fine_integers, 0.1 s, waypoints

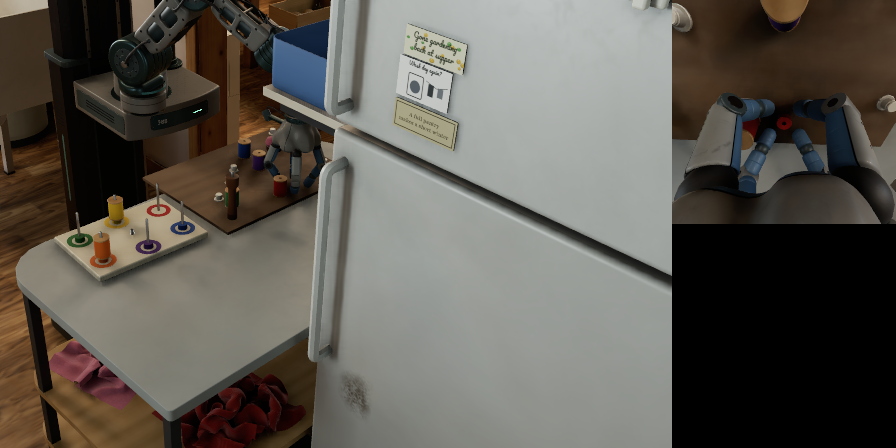R 591 64 26, 0 0 -100, 65 76 0, 42, tips 0 -30 158, 30 0 157, 0 30 157, -30 0 158. Camera 1808 -1103 988, -57 62 -54, 70 71 7
59090,6370,2598,-10970,-29430,42,4157,0,-3032,15751,2977,0,15720,0,3025,15721,-2979,0,15767

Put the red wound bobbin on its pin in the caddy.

59084,6383,2592,-10968,-29426,43,3249,0,-2550,15750,2590,0,15721,0,2637,15721,-2490,0,15766
